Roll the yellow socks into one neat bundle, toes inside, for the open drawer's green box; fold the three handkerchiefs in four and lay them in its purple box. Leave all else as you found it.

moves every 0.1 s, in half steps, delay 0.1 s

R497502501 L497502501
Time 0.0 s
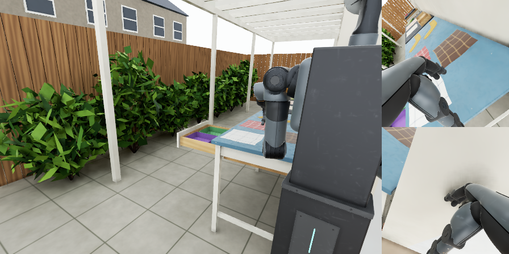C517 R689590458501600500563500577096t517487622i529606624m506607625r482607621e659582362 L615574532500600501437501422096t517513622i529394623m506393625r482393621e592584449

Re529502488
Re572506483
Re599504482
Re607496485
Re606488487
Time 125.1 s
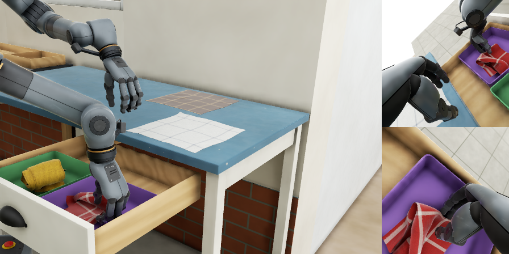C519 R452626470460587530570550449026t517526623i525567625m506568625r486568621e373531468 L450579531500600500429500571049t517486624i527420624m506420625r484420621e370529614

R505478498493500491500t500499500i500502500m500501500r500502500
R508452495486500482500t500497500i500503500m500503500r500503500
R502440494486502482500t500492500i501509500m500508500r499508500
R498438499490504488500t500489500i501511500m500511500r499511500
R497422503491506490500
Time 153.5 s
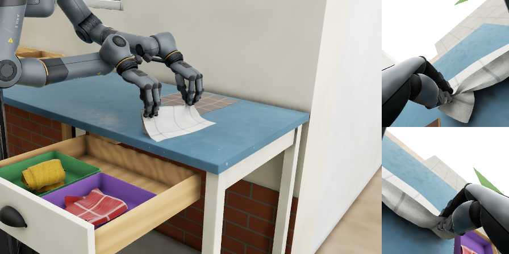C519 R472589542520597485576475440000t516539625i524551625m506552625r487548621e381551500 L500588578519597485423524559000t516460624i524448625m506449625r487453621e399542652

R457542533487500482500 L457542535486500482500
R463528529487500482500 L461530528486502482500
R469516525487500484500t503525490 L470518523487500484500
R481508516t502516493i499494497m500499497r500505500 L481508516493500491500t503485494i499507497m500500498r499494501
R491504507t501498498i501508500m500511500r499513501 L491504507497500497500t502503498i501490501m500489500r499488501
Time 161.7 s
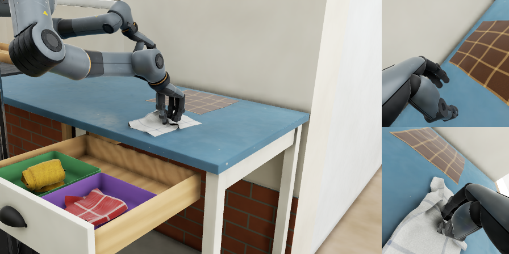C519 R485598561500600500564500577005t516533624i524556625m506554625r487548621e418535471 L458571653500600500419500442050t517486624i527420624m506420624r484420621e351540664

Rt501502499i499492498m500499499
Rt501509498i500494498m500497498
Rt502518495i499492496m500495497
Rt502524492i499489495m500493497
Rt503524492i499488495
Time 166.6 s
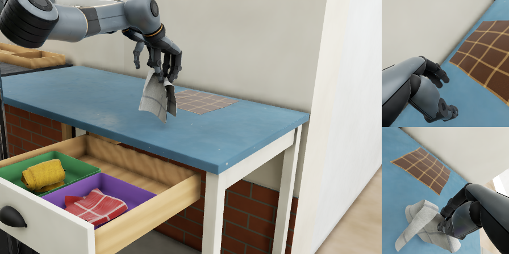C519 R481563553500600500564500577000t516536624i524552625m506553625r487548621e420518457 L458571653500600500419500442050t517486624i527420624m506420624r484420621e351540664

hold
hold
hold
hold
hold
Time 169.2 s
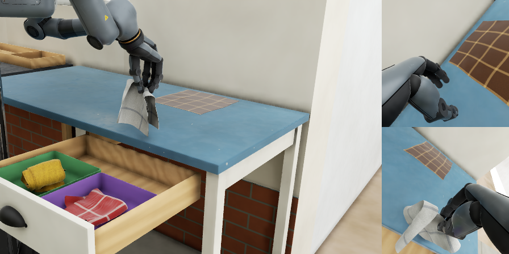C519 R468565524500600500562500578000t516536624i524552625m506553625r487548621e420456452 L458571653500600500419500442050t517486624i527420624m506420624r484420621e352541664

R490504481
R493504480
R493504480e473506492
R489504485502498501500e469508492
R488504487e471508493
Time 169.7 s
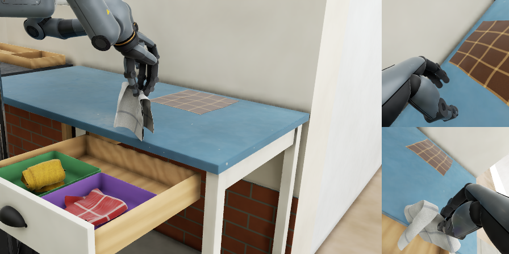C519 R466566519500600499562500578000t516536624i524552625m506553625r487548621e414457450 L458571653500600500419500442050t517486624i527420624m506420624r484420621e352540664

R489504485e472506496
R489506483e474504496
R489506483e475504499
R491504484e475504499
R490504481
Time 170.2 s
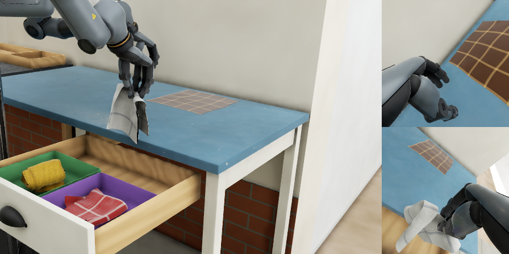C519 R463566515500600500562500579000t516536624i524552625m506553625r487548621e406458449 L458571653500600500419500442050t517486624i527420624m506420624r484420621e351540664

R477510455500498500500
R458516424
R446520413500498500500e403500512
R441522409500498500500e435480520
R443524408e456470520
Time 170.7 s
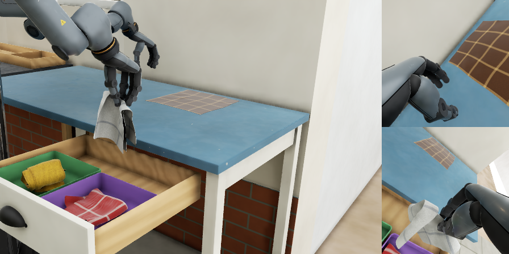C519 R454569498500600500561500579000t516536624i524552625m506553625r487548621e386459451 L458571653500600500419500442050t517486624i527420624m506420624r484420621e352540664

R448524407500496500500e477470515
R448524407e496472511
R446524406e508474507
R444524406497498501500e520478503
R445524408e537480497
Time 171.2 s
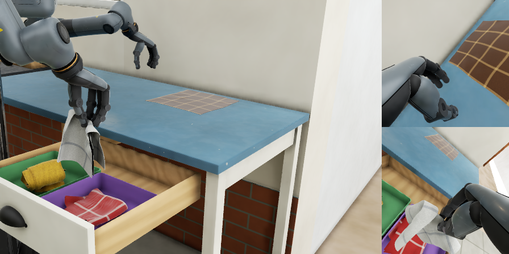C519 R439575472500600501560499580000t516536624i524552625m506553625r487548621e384452453 L458571653500600500419500442050t517486624i527420624m506420624r484420621e352540664

R450534412e560490489
R454546418e582506482
R477570453e605532476
R504592495
R525598529492500505500
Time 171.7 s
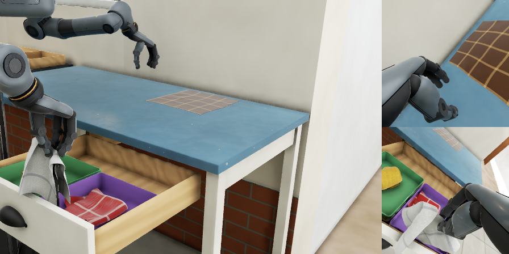C519 R429588454500600501559499581000t516536624i524552625m506553625r487548621e409458449 L458571653500600500419500442050t517486624i527420624m506420624r484420621e351540664

R539594549483500511500
R544582560480500514500e555546502
R543574561480500514500e540544502
R537564555482500513500e538544506
R533554549487500512500 Le499496502
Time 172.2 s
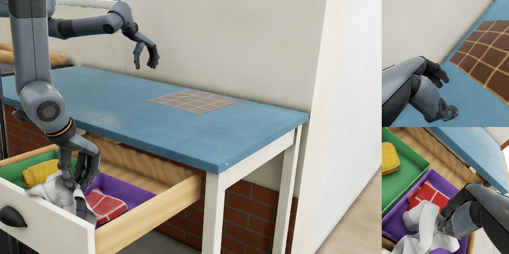C519 R439611466491599487559516579000t516536624i524552625m506553625r487548621e427473450 L458571653500600500419500442050t517486624i527420624m506420624r484420621e352541664

R532548546488500510500
R530544544488500510500
R529542541484498513500
R528532532480498514500
R527520523478500513500
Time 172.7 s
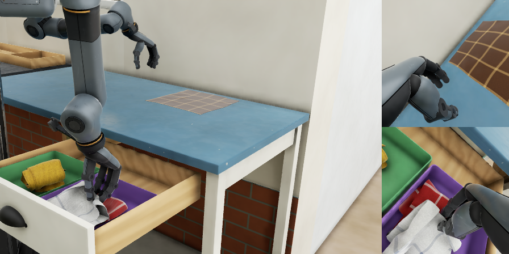C519 R447624479479594473555535576000t516536624i524552625m506553626r487548621e451483464 L458571653500600500419500442050t517486624i527420624m506420624r484420621e352540664

R522510515483500511500t503519494i499490496m500494497r500501500
R513504505492500505500t502508496i500499498m500501498r499508501
Rt501495499i501513501m500511499r499515501
R499500497t501489500i501514501r498517500
R499500497t500487501i501514500m500513500r499513500
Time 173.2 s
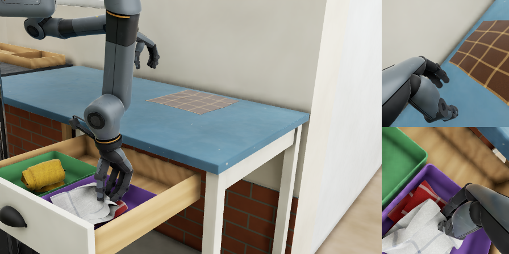C519 R449625481475590466553543573006t517536622i525559625m506559624r486558622e460484474 L458571653500600500419500442050t517486624i527420624m506420624r484420621e351540664

Rt500491501i501506499m500507500r499507499
Rt500497500
hold
hold
hold
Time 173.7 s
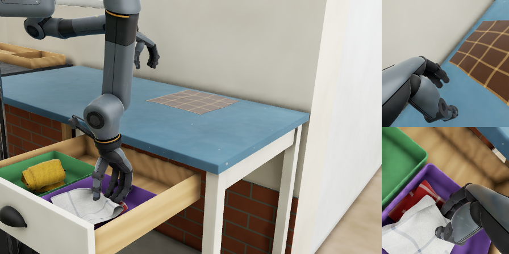C519 R449625481474590466553543573025t517526623i525568625m506568624r486567621e460484474 L458571653500600500419500442050t517486624i527420624m506420624r484420621e352540664

hold
R499500502
hold
hold
hold
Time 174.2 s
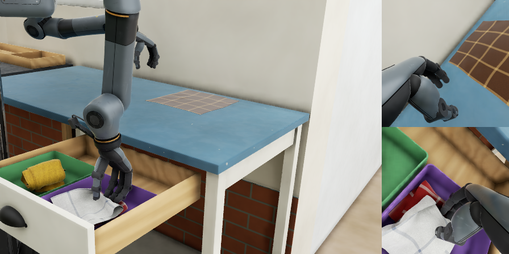C519 R449625481475590466553543573025t517526623i525568625m506568624r486567621e460484474 L458571653500600500419500442050t517486624i527420624m506420624r484420621e352540664

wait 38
R500476504508500495500t500498500i500501500m500501500r500502500e466474459
R502454507518500486500t500497500i500503500m500502500r500503500e429454423
R499458504522500483500t500493500i501507500m500507500r499507500e409466418
R496474500521500484500m500506500e404484427
R497480497521502484500e400492436
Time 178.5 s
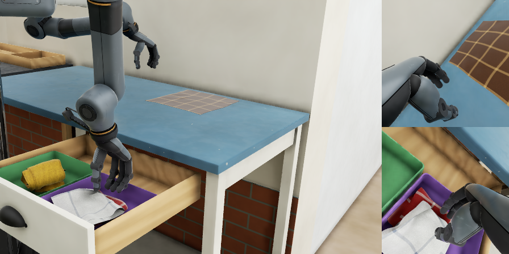C519 R449616483484597479557526578036t517521623i526573625m506573624r485573621e443477458 L458571653500600500419500442050t517486624i527420624m506420624r484420621e352540664

R500480494521502484500e408494450
R500480494522500483500e427494466
R499480497522500481500e448492478
R496480500524500481500e470496489
R496480500524500483500
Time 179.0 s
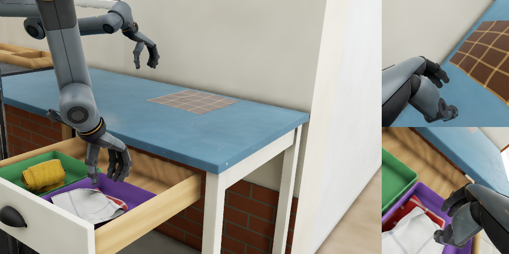C519 R450611482498600496559504581039t517519623i526575625m506575625r485575621e426475449 L458571653500600500419500442050t517486624i527420624m506420624r484420621e352540664

R495486502520500488500
Re487502495
Re481504493
Re477502493
Le500504500
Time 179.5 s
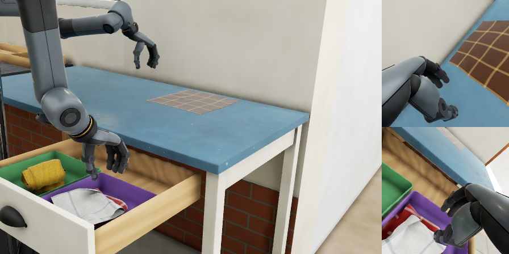C519 R450608482505600507559491581039t517519623i526575625m506575625r485575621e422476448 L458571653500600500419500442050t517486624i527420624m506420624r484420621e352541664

Re485500494
Re479502494 Le500494500
Re479504494
Re484502496
Re482500495
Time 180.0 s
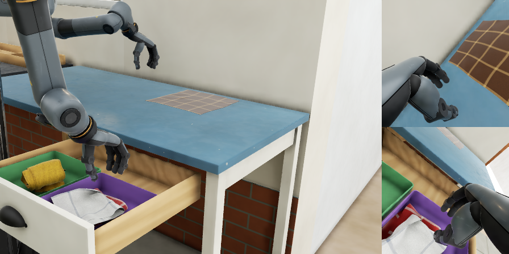C519 R450608482505600507559492581039t517519623i526575625m506575624r485575621e418477446 L458571653500600500419500442050t517486624i527420624m506420624r484420621e351540664

Re481502495
Re474506494
hold
Re478506496
Re470510495
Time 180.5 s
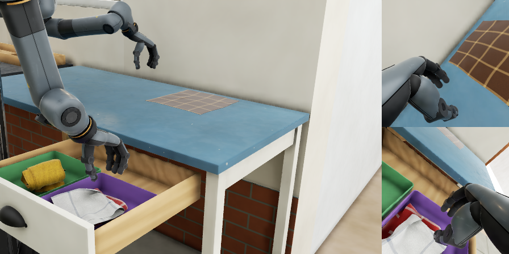C519 R450608482505600507558492581039t517519623i526575625m506575624r485575621e412478445 L458571653500600500419500442050t517486624i527420624m506420624r484420621e352540664

Re468508494
Re470510495 Le498498499
Re467512496 Le500502500
Re465514495
Re465514497
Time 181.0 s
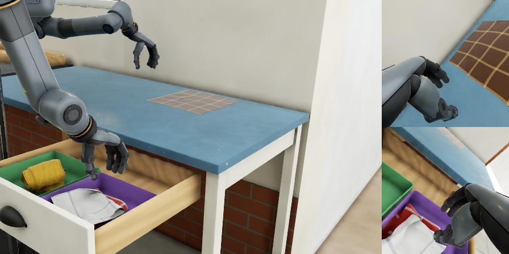C519 R450608482505600507558492581039t517519623i526575625m506575625r485575621e403482443 L458571653500600500419500442050t517486624i527420624m506420624r484420621e351540664

Re468512499
Re470514499
R504494506e477508500 L503504499t500495500i500504500m500504500r500505500
R513472518 L509506499500498500500i500505500
R520448531 L515508499500496500500m500505500
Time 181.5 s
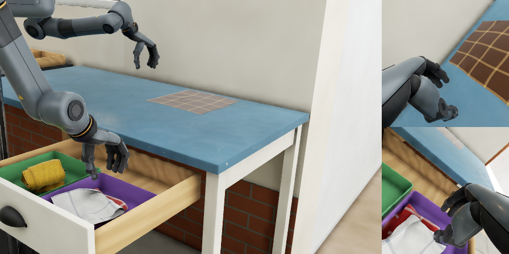C519 R451605484505600507559492581039t517519623i526575625m506575624r485575621e396483443 L459571653500600500419500441044t517483624i526423624m506423624r485423621e353541663

R529428543500502500500 L522510498500494500500t500495499i500502500m500501500
R536420552 L527512497500494500500t500499500
R540426563499500502500e501470503 L525512497500496500500t500497500i500501500m500501500
R544438570e510488502 L525510497500496500500t500502500m500501500
R549456579 L525510497500494500500t500501500
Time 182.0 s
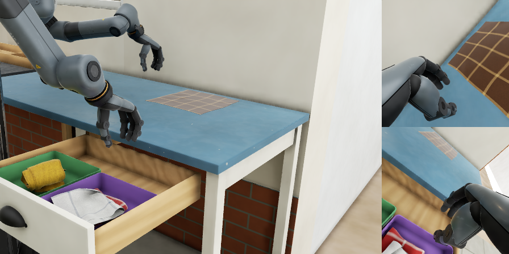C519 R459587497504600506559493580039t517519623i526575625m506575624r485575621e397473443 L465574652500600500422500438038t517480624i526425624m506425624r485425621e360543662

R553472586500500500500 L525512497500494500500
R553484586497500501500 L525512497501496498500
R551488584 L524512499501496498500
R549490585e547560507 L524510499500496500500e512504496
R550492588e541578509 L523510496500496500500e527504495
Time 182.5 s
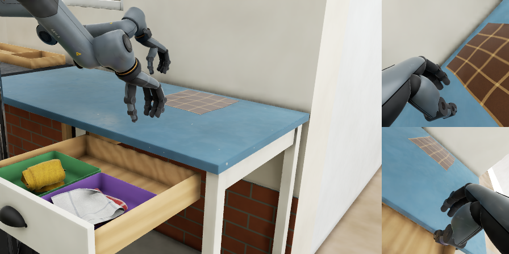C519 R473580522503600504560495580039t517519623i526575625m506575624r485575621e410484444 L472576651500600500425500434039t517481623i526426624m506425624r485425621e366545660

R550496592500500500500e544594519 L523510496500496500500
R553500595 L525512497500494500500
R555502598500500500500 L527512497500494500500
R554506600 L527512497500496500500
R555506598500500500500 L524512499500496500500
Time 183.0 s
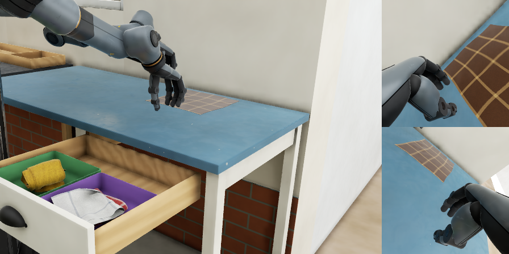C519 R487580549502600504560496580039t517519623i526575625m506575624r485575621e424511455 L479579650500600500428500431039t517481623i526426624m506425624r485425621e374546658

R553506597 L524514499500494500500
R553506597500500500500 L524516499
R553506597498500499500 L523516496501496498500
R553506597 L521518495501494498500
R553506595500500500500 L520520499500494500500
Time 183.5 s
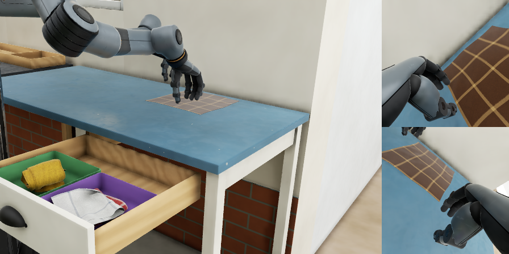C519 R500581573501600502560497580039t517519623i526575625m506575624r485575621e441527478 L485582650500600500431500428039t517481623i526426624m506425624r485425621e381547655

R552508595500500500500 L517522500500496500500
R552508595 L515524499500496500500
R553506595 L511526498500494500500
R553506595498500499500 L507528498500494500500
R554510594 L503530499500496500500
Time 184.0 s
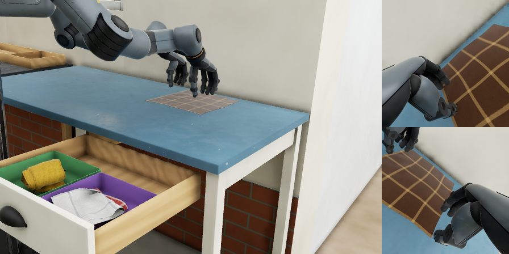C519 R514583600500600501560499580039t517519623i526575625m506575624r485575621e454529506 L489588649500600500435500424039t517481623i526426624m506425624r485425621e385547652

R554512594 L499530502501496498500
R547526580 L497528501501496498500
R535546560501502498500e510476592 L498526499500494500500
R522556532e503484565 L501522498500494500500
R512552509500502500500 L501516498500496500500
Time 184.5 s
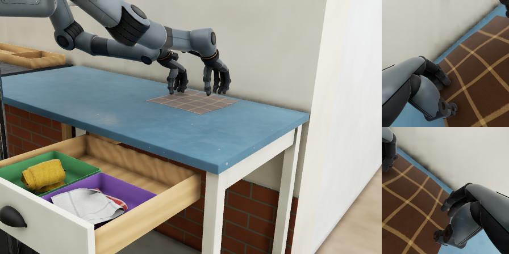C519 R525591623500600500560500580039t517519623i526575625m506575624r485575621e458523533 L490596649500600500439500421039t517481623i526426624m506425624r485425621e385548650

R503546497 L498512499
R501536496 L498508499500498500500
R501524498
L499508502
hold
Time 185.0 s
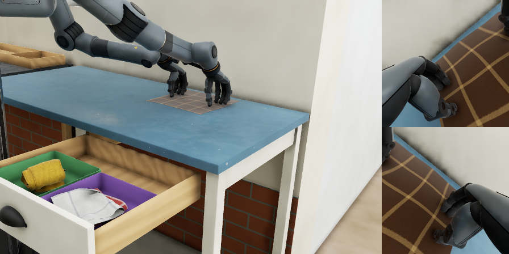C519 R525598622500600500560500580039t517519623i526574624m506574624r485575621e456524538 L490597649500600500440501420039t517481623i526425624m506425624r485425621e385548649

hold
R501508498t500501500i500500501m500500501r500499500 L500510500t500499500r500502500
Rt500505500i500496500m500496500r500495500 Lt500495500i500504500m500504500r501506500
Ri500495500
Ri499495500m500495500r500495500 Lm500504500
Rt500503500i500498500m500499500r500495500 L499512502t501496500i500504500m500504500
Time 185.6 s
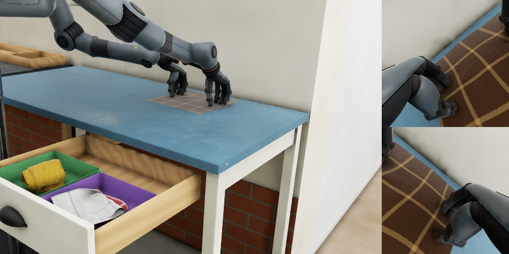C519 R525598622500600500560500580032t517523623i526571625m506571624r485570621e456524538 L490597649500600500440500420033t516479624i526429624m506429624r485430621e385548649

Rt501511498i500494499m500497499 L499510502t501492499m500501500r500503500
R501504498t501519495i499489497m500495498r500496500 L499506502t502484497i499507499m500503499r500503500e499498508
R501498498 L499500502t502481495i499508498m500504499r500503500
R503494499t500505498i500498499m500499500r500501500 L501496503t501492498i500504499m500501500r500499500
R504494501t500487503i501509502m500507501r499508500 L501494503t499509502i501493501m500495501r499493500
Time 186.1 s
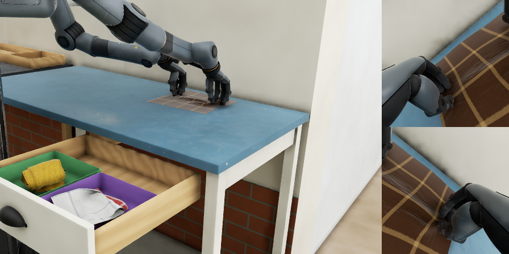C519 R526598622500600500560500580008t518539619i525562622m506566623r486566621e457524537 L490596650500600500440500420011t518462620i525436623m506433624r486433621e385548650

Rt499478505i501516503m500511502r499510500 Lt499520504i501487502m500490501r499490500
Rt499480503r499510500 Lt499519503
R499504502 L500504500i501494500
R500506500t500495500m500502500 L502506501
R500510500 L500510500i500499500
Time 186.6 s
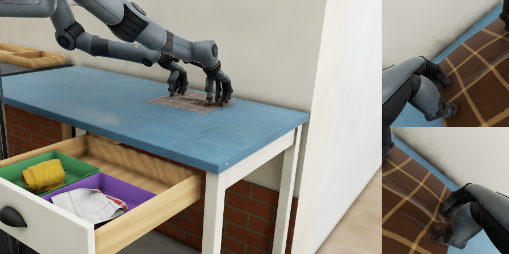C519 R526598623500600500560500580042t517517623i526576625m506576625r485577621e457523538 L490596650500600500440500420042t517483624i526424624m506423624r485423621e386548650

R500512500 L501512498
hold
hold
Ri500501499
Rt500506500i499494499m500495500r500495500 Lt500494499i500504500m500505500r500506500
Lt500494500
